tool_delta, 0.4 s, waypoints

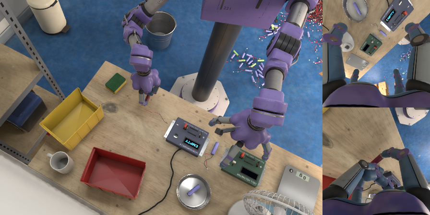R -3 1180 584, 12 98 -13, 94 -15 -32, 0, tips 0 17 153, 39 -2 180, 0 -24 111, -41 0 181. L 325 936 290, 0 100 0, -82 0 57, 195, tips 0 110 179, 110 0 179, 0 -110 179, -110 0 179. Camera 1261, 5 91 40, 100 -5 0

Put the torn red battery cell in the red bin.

R474501494501496492500t500505495i487500495m500498503r513500496 L500500500
